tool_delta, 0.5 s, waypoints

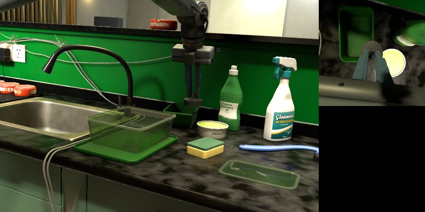R 128 205 1217, 11 95 28, 92 0 -38, 16. Camera 1180, 1 20 98, 100 -6 0

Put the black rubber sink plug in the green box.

R550446518506500484498
